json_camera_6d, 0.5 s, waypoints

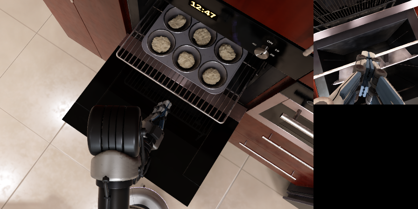R 24 8 1017, 41 -71 57, -64 -67 -38, 0. Camera 2083, 0 -20 -98
{"arm": {"position": [0.024, 0.008, 1.017], "rotation": [-0.654, 0.205, 0.728, -0.637, -0.668, -0.384], "gripper": 0.000}}

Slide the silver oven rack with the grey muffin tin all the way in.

{"arm": {"position": [0.017, 0.007, 1.023], "rotation": [-0.651, 0.183, 0.737, -0.646, -0.644, -0.410], "gripper": 0.000}}
